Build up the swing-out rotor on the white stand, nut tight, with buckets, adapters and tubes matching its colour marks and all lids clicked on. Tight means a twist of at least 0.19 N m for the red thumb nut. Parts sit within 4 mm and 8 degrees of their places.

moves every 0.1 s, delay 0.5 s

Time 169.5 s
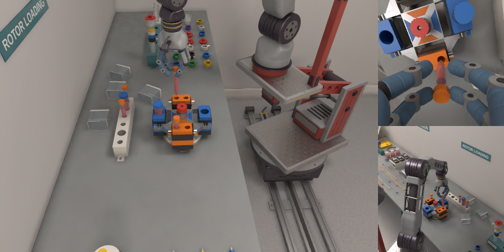C543 R490638465500600500402500522016t518484646i518516646m482517647r482484647e560531513

R500527500
R499524500r500506498
R500521501
R500515501
R500510500
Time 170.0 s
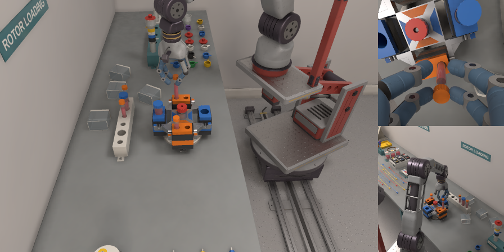C543 R490648464501600500402501522016t518484646i518516646m482516647r482484647e557533510

hold
R500501500
hold
hold
hold
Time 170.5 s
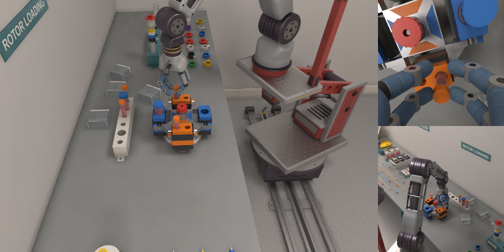C543 R490659465501600500402501522016t518484646i518516646m482516647r482484647e552537507

Rt500496500i500504500m500498498r500502498
Rt500494500i500507500m500501499r500498499
Rm500502499r500497499
Rt500497500m500503499r500497499
Rm500504500r500497500
Rm500504501r500497501
R499494499500499499500t500497500i500503500m500505501r500495501
R498485499m500504501r500496501
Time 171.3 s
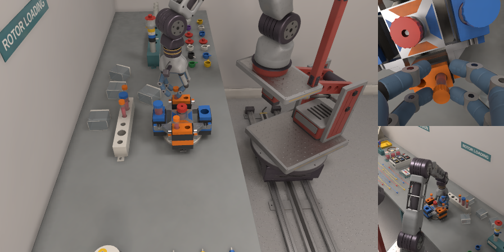C543 R490659465501600500402501522022t518480646i518519647m482517646r482483646e551537506

R487479498500493500500i500502500
R468480494500484501500
R452486491500477500500
R445491489500473500500
R443496489500472500500
